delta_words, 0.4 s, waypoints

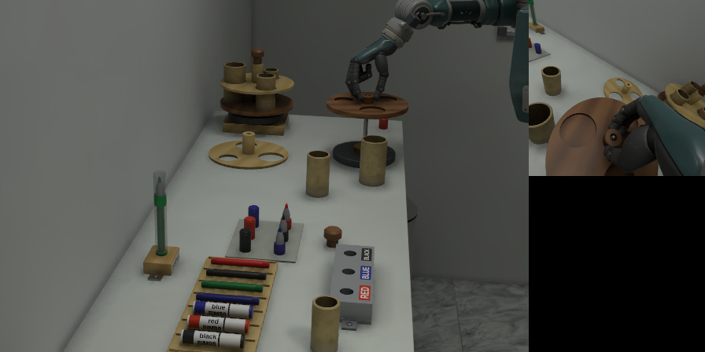R 251 565 1992, -1 96 -27, -100 -1 0, 22, tips 15 26 124, 24 62 126, 6 62 125, -10 43 56, -22 42 51. Base. Camera 723, 1 36 93, 100 -2 0

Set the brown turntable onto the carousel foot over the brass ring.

R down 50 tipnear 1 tipright 1 close 15t501520494i499490497m500491496r500499500l501499500
